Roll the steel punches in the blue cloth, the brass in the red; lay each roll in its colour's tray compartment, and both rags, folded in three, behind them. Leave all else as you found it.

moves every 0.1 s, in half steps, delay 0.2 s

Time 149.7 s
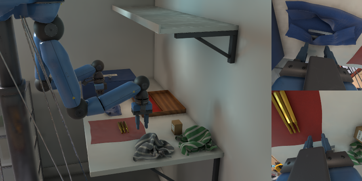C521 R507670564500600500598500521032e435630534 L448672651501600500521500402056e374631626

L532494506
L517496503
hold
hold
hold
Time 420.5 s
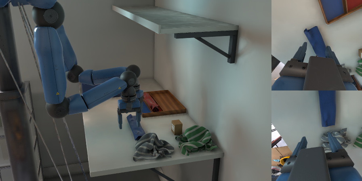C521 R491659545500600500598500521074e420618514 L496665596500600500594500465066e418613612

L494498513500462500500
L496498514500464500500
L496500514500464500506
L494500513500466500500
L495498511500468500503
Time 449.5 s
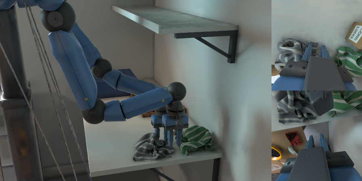C521 R538657500500600500598500521023e459615494 L529678543498600500598502521032e459596573

L491500499
hold
hold
hold
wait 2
L501498498
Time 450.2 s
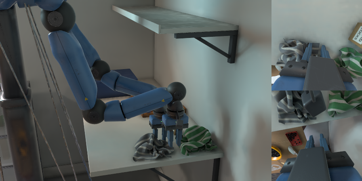C521 R538657500500600500598500521023e459615494 L527678543498600500598502521032e457598573

hold
hold
L500500500
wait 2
L497504501
L494506501
L494508501
L497506501
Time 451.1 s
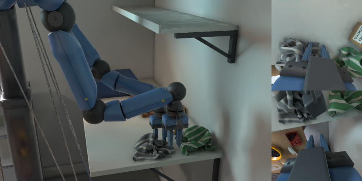C521 R538657500500600500598500521023e459615494 L527679543498600500598502521032e457598573

L499504502
L499506502
hold
R502500501499500502500
hold
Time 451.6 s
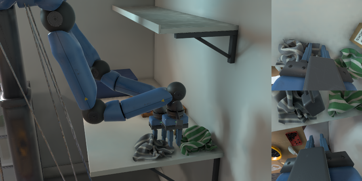C521 R538657500500600500598500521023e459615494 L527679543499600499598502521032e457597573

hold
L496506500501500498494
L493506500501500498489
L491506499
L491506499500500500492
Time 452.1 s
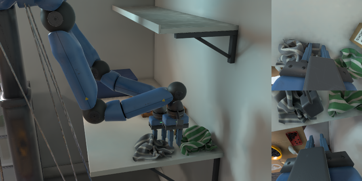C521 R538657500500600500598500521023e460615494 L526679543499600500598501521022e456598573

R500500500 L491506499
L491506499500500500493
L488506500
L490506501500500500497
L488506500
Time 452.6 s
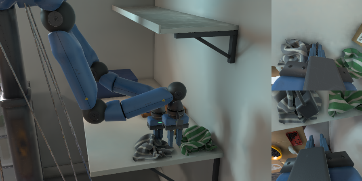C521 R538657500500600500598500521023e460615494 L524679542499600500598501521003e454600573

L491506499501500503505
L493506500
hold
L494506501500500500495
hold
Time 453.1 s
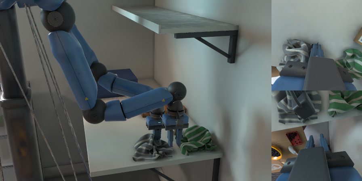C521 R538657500500600500598500521023e460615494 L523679542499600500598501521006e453600573

hold
hold
hold
hold
hold
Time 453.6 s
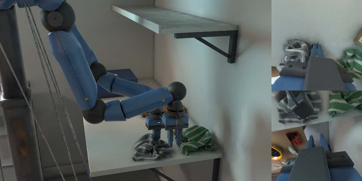C521 R538657500500600500598500521023e460615494 L523679542499600500598501521002e453601574

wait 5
R500502500500500500503 L500500504
R499504502 L502494508
R498506503 L504492512
R498506503500500500505 L505492518501500498500
R498506503 L507492523
R498508503 L506494528
R496508507 L505496529
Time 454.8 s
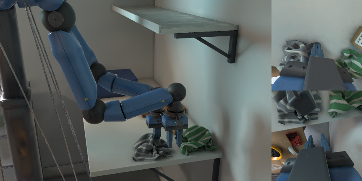C521 R537659501500600500598500521028e459615494 L524677546500600500598500521002e452602576

R495508511 L503496530
R495508516 L501494529
R492508521500500500503 L498496529
R491508522 L498496529
R492508524500500500505 L495496530
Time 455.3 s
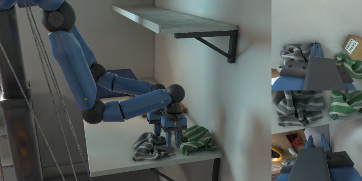C521 R536661504500600500598500521028e458615495 L525676553500600500598500521002e451604579

R494508525 L496494528
R493506522 L497496527
R494504517 L498498522
R496504514 L497498517
R497502508 L499498509
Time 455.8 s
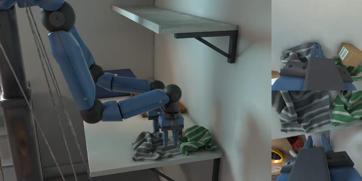C521 R534663510500600500598501521033e457615496 L524675561500600500598500521002e448606583

hold
hold
hold
hold
hold
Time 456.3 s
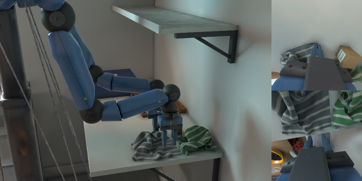C521 R534663511500600500598500521033e456616496 L524675563500600500598500521002e448606583

R511510509500500496490
R522520521503500492478
R530528528502500489500
R531532529503500488467
R526532526502500489500
R519530519503500492500
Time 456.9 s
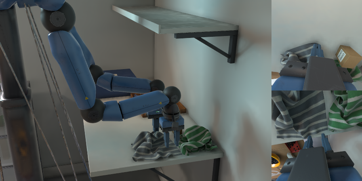C521 R540669517507600501597493521014e458615498 L524675563500600500598500521002e448606583

R510530511
R502528504
R500524500
R498520499
R498516499
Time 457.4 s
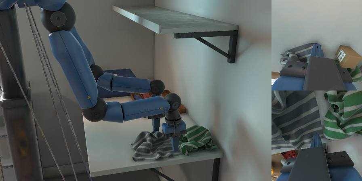C521 R543677519510599502597490521000e459615498 L524675563500600500598500521002e448606583

R498510499
R494506499
R488506497 L500500500
R480506494 L500500500
R475504494
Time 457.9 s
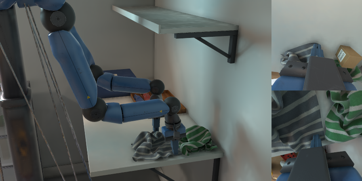C521 R542679519511599502597489521000e458615498 L524675563500600500598500521002e448606583

R475506494
R482506496499500502510
R489506498499500502509
R500504500500500500516
R504504500
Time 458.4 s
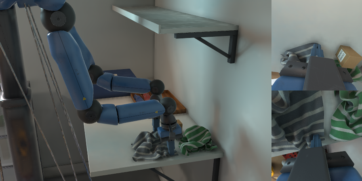C521 R537679518511599502597489521000e454616497 L524675563500600500598500521002e448606583

R509504501499500502516
R511504502
R511504502502500501512
R508504503
R506506501500500500500
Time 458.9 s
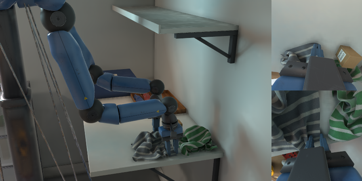C521 R540679519510599502597490521032e457615498 L524675563500600500598500521002e448606583

R504506500499500502500
R503506499500500504500
R502506501499500506500
R502508501498500511500
R500508500497500512500
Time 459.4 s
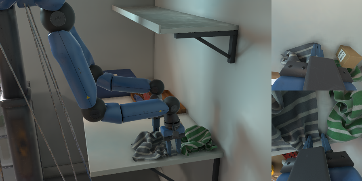C521 R541679519507600501597493521032e460615499 L524675563500600500598500521002e448606583

R500506500498500511500
R500506500499500506500
hold
hold
R497504498500498500494
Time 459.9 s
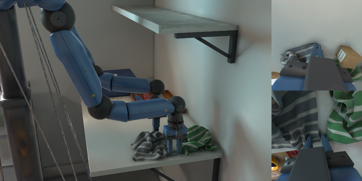C521 R541679519499600499598501521032e465613500 L524675563500600500598500521002e448606583

R494504499500498500489
R492504497
R490504496500500500484
R492504497
R492504497500502500493
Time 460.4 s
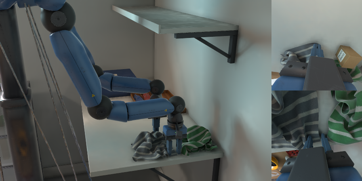C521 R540679519499600499598501522016e463613499 L524675563500600500598500521002e448606583

R489504498
R491504499500500500497
R489504498
R492504497502500501505
R494504499
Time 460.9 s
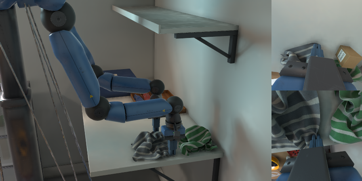C521 R538679518499600499598501521002e461614499 L524675563500600500598500521002e448606583

hold
R497504498500500500495
hold
hold
hold
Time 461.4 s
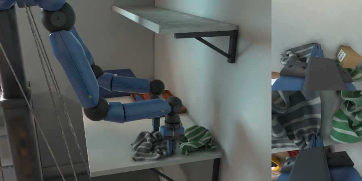C521 R538679518500600500598500521005e461614499 L524675563500600500598500521002e448606583

hold
hold
hold
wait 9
R494496501501500498500 L499494502499500497500
R493486503500500496500 L497488505500500496500
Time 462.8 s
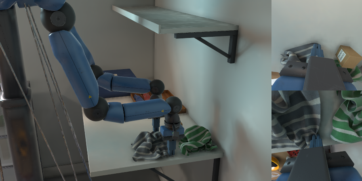C521 R538679518500600500598500521002e461614499 L524675563500600500598500521002e448606583

R494474506501500494500 L493484507501500494500
R494468506501500494500 L492482509503500492500
R490468508501500494500 L493478512503500492500
R489466510501500491500 L493476515503500492500
R489464514502500489500 L491474518501500491500
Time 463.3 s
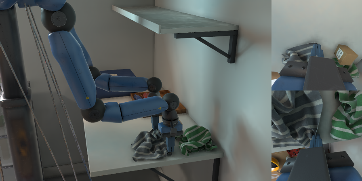C521 R536674519504600501598496521002e456616498 L523671564505600501598495521002e442609585

R488464516504500490500 L490470524501500491500
R487462518504498490500 L487466528503500492500
R486462519501500491500 L489464529504500490500
R486460522502500489500 L489464529502500489500
R486460522503500488500 L489464529502498489500
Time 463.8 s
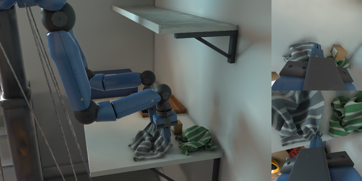C521 R533664523513599503597486522002e449617497 L520663570513599503597486521002e434613588

R486462519503500488500 L490464527503498488500
R487462518502500489500 L490464527503500488500
R488460519503500488500 L489464526503500488500
R490460520504500486500 L491462525504500486500
R489458517503500483500 L491460525505500484500
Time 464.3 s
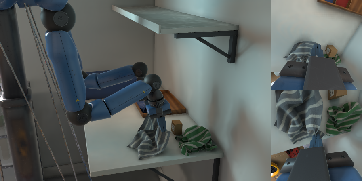C521 R529651530526597505594474521001e443618496 L517652579526596505594474521002e426615591

R489456517504500482500 L491456525504500482500
R491456518506500480500 L491456525506500480500
R491458518506500480500 L490458524506500480500
R491462518504500482500 L491460522504500482500
R493466515503500483500 L493464522503500483500
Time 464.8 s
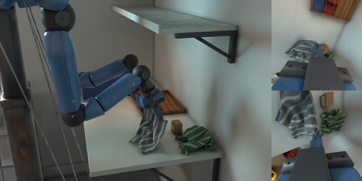C521 R526641534540591509589459519001e437618493 L515641585540591509589459519002e417617593

R494472510501500487500 L495472516503500488500
R495480508502500489500 L497480512502500489500
R500488504 L499488506
R499496502 L499496502
R500500500
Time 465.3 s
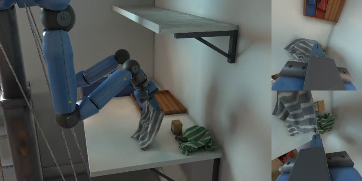C521 R524633537552585511583447518001e434618492 L513633590551585511583447518002e411618594

hold
hold
L500500500501500498500
hold
hold
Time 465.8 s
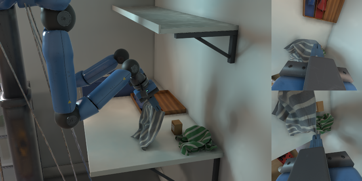C521 R524633537552585511583447518001e434618492 L513633590552585511583447518002e411618594

hold
R502492501500500496500 L501490503499500497500
R502482501503500492500 L500482504501500494500
R501476503502500489500 L499476506503500492500
R501472503502500489500 L500472507502500489500
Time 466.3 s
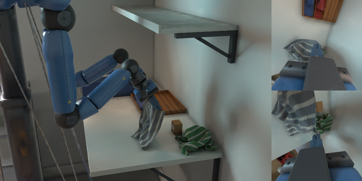C521 R525631538555583512581444517001e433618491 L513631590554583512581444518002e411618594

R502470501502500489500 L502470508503500488500
R502466501503500488500 L502468508504500486500
R502466501501500487500 L502466508504500486500
R503464502502500485500 L501464510503498488500
R503466502504500486500 L500466512503498488500
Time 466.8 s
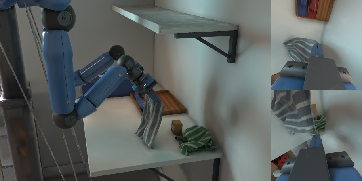C521 R525623538562577514575436517001e432618490 L513623592563577513575436516002e408618595

R503468499503500488500 L500468512503500488500
R503470499500500488500 L500470512505500489500
R501472498500502488500 L501474510504498490500
R502478497501502491500 L499480509503498492500
R503484495 L499484509503498495500
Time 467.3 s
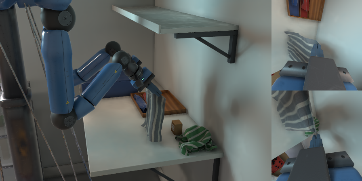C521 R525614539571568516567427515001e431618489 L514614594571569514567427515002e406618595

R503492495499502497500 L500492507502498497500
L500498507
hold
L499500506
hold
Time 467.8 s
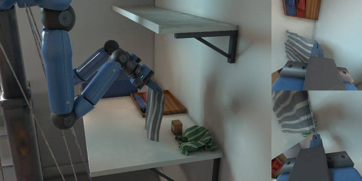C521 R526612540572567517565426514001e431618489 L514612594573567514565426514002e406618595

hold
hold
hold
hold
hold
